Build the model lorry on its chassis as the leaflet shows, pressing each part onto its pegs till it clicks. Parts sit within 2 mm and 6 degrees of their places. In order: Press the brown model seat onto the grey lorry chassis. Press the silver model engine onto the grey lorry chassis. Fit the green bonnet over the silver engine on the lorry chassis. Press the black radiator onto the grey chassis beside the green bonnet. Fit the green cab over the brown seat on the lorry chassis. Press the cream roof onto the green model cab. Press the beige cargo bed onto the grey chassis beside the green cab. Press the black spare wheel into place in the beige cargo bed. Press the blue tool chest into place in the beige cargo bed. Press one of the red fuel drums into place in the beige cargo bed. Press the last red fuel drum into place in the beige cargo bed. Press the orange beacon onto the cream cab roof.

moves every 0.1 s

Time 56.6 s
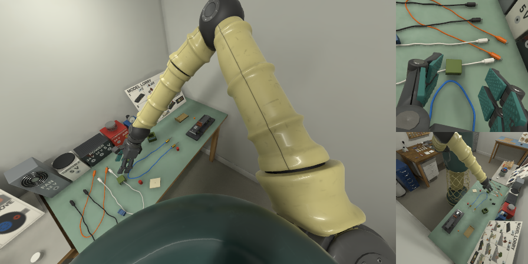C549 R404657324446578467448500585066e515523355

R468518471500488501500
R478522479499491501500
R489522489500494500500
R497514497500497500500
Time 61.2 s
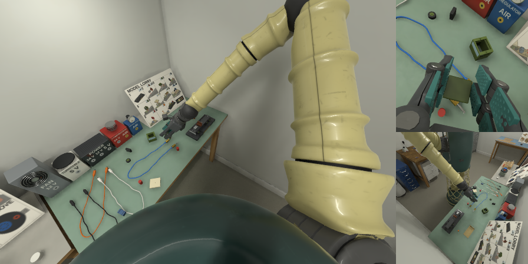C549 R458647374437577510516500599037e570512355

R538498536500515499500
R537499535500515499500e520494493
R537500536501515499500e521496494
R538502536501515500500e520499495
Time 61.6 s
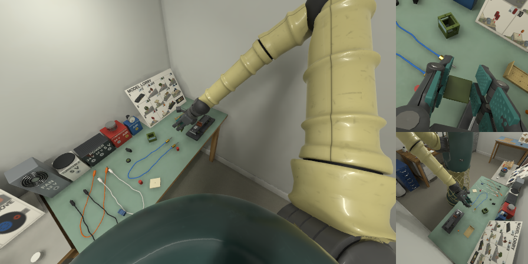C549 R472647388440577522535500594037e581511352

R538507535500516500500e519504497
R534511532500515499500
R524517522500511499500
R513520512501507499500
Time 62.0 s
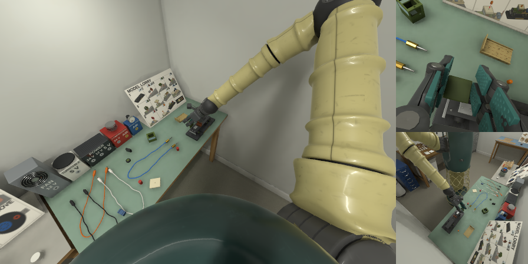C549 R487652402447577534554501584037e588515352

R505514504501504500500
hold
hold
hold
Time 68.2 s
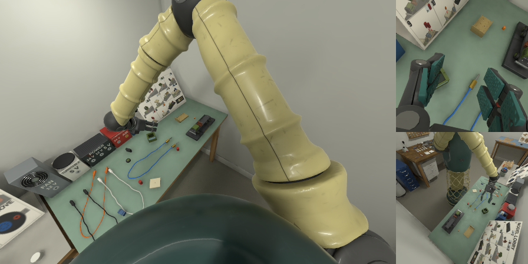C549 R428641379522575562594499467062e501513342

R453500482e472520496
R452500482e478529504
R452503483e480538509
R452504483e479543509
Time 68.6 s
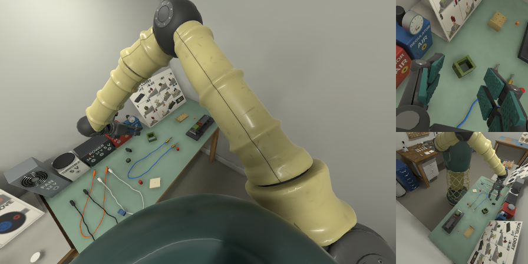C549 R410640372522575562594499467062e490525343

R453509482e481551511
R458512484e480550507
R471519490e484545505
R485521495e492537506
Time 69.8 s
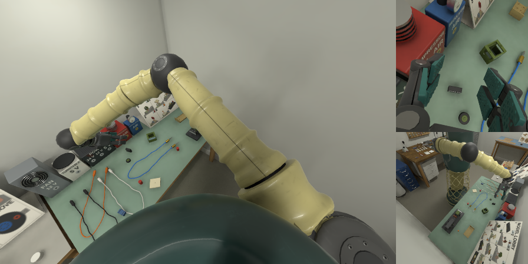C549 R389650364522575562594500467062e481552347

hold
hold
hold
R500511499500499500500
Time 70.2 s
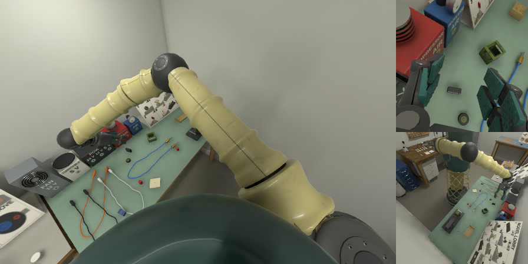C549 R389650364522575562594500467062e481551348

R501522499500497500500e503522507
R502529500500497500500e507532511
R502530501500497500500e503528507
R501527500500497500500
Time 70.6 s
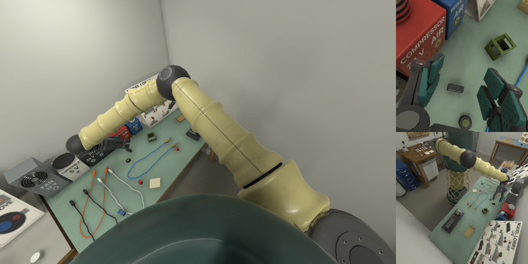C549 R390661364519575563596500471062e482562350

R501520499500497500500
R501510499
R501503500
hold
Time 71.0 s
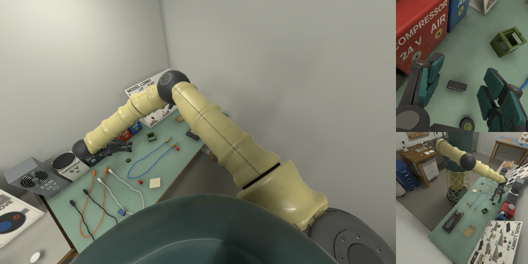C549 R390667364518575563596500473062e482565351

hold
hold
hold
R500506500500500500488
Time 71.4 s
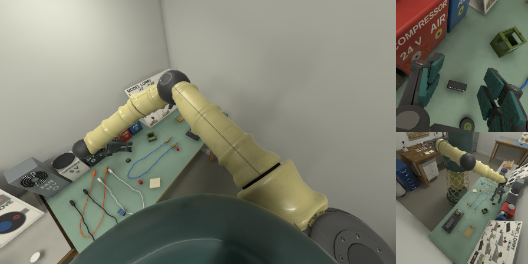C549 R390667364518575563596500473062e482565351

R500511500
R500514500e501520503
R500514500e506526506
R500511500e505518504
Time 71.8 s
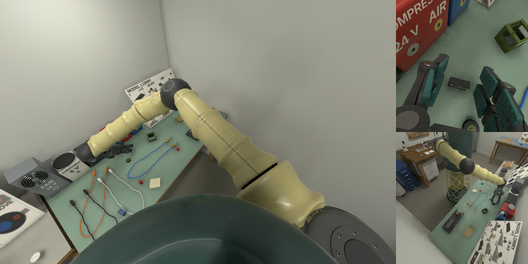C549 R390673364518575563596500473050e483573352

R500507500e501509501
R500503499
hold
R501500501
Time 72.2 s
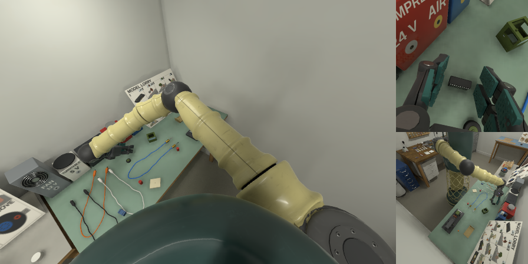C549 R390675364518575563596500473050e483576352

R501500501500500500476
hold
hold
R499500499
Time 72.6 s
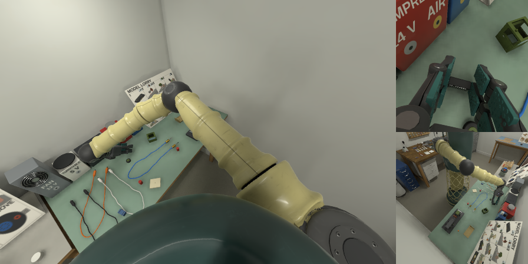C549 R390675364518575563596500473033e483576352

hold
R500500500500500500492
hold
R500500500
hold
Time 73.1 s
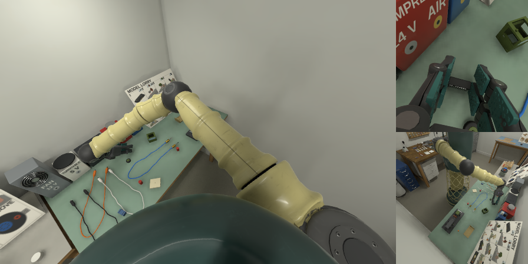C549 R390675364518575563596500473033e483576352

hold
hold
R504484501500501500500
R509469502500502500500
R520464506500503500500
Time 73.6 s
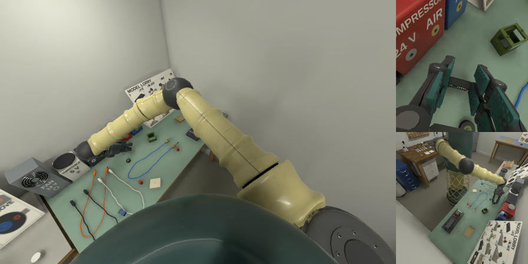C549 R392668365518575563596500472033e486571354

R533468510500504500500
R540474514500505500500
R545479515500505499500
R546484515500505499500
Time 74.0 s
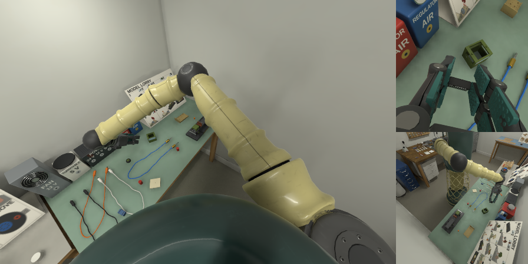C549 R408656370522575562594500467033e500561360

R547487514500505499500
R549489515500505499500
R550491516500504500500
R549492516500504500500
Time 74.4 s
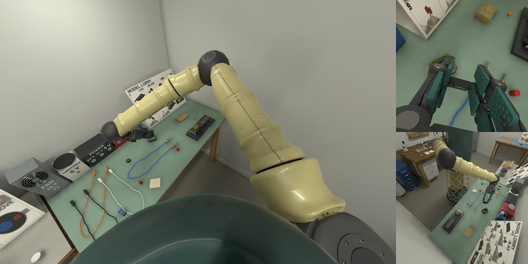C549 R426652375525575561592500461033e519555366

R549493515500505499500
R549495515499505499500
R548495515500505499500
R549496515500505500500
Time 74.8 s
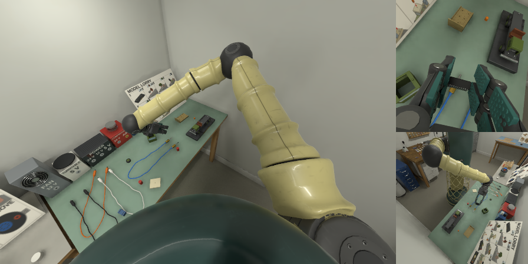C549 R450649383530575559589500455033e538550369

R548497515500504500500
R548497515500504499500
R548498515500505499500
R548500515500505500500
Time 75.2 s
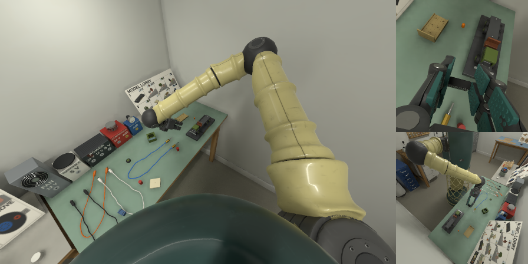C549 R472648390533575557586500449033e557547370

R548504514500504500500
R544511513500504500500e539508498
R537519511500504499500e529512499
R522524507
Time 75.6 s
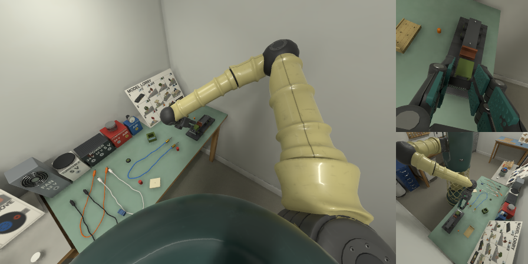C549 R491652395537575555583500444033e573549369

R507524502500501500500
R500516499
hold
hold
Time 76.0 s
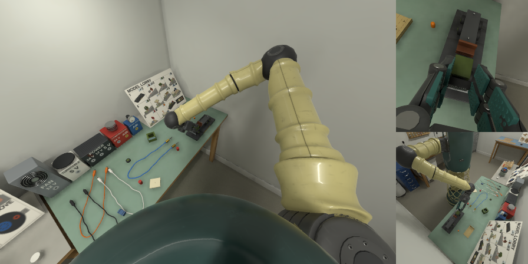C549 R493659396537575555582500443033e573552370

hold
hold
R499500500
R498500500
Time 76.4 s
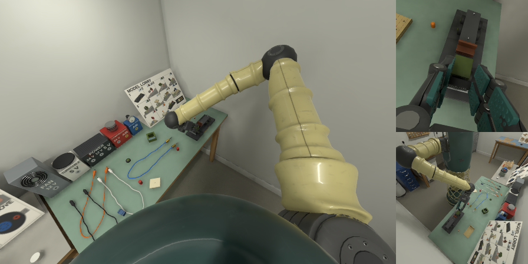C549 R493659396537575555583500444033e573552370

R498500499
hold
hold
hold
R501501502
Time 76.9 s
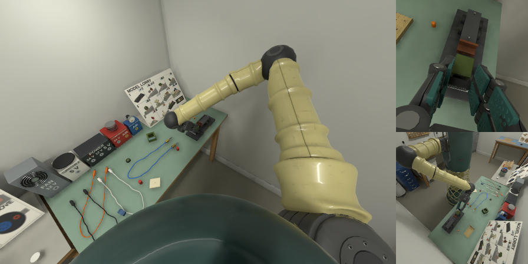C549 R492659396537575555583500444033e573553370

R502502504
R503503504
R502504503
R501503501
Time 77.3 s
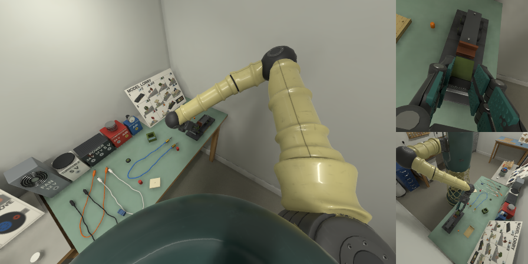C549 R493660398537575554582500443033e574553370

R501503500
R500503500
R500503500
R500504500
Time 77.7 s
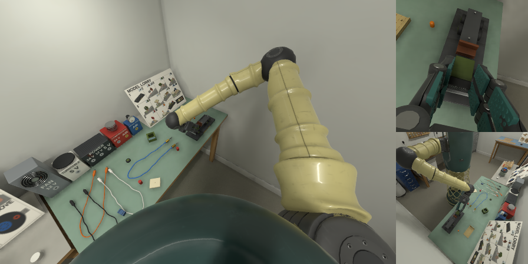C549 R494661398537575555582500443033e573554370

R500506500
R499504500
hold
hold
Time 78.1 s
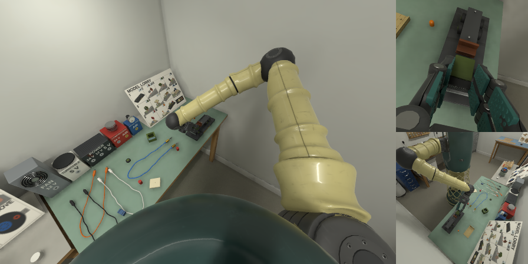C549 R494662398537575555583500444033e573555371

R499502500500500500515
R499501500500500500511
R499500501
hold
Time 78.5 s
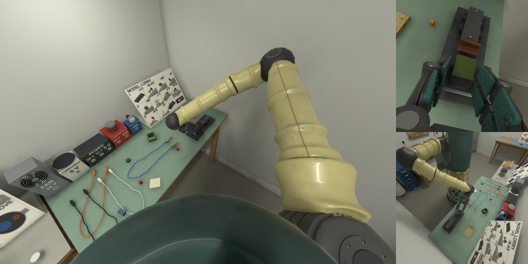C549 R493662398537575555583500444044e573555370

R501498500
hold
hold
hold
R498484499500498500500
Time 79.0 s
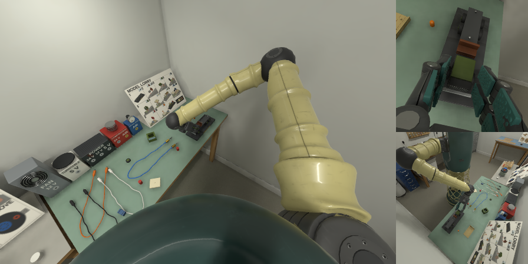C549 R494662398537575555583500444044e573554370

R494470499500495500538
R480469498500490500500
R465477498499485500500
R455486498499482500500
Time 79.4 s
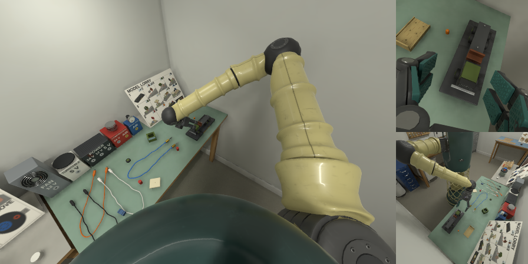C549 R485650397529575559590500456082e572546369

R453493497500482500500
R453498496500483501500
R452500496499482501500
R452502496499482500500
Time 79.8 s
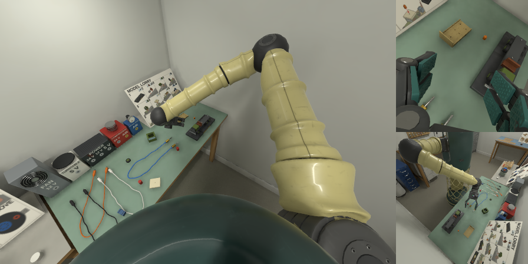C549 R467648396514576564598500478082e561545369

R451503496499482501500
R451504496499481501500
R452505496500481501500
R452507496500482501500
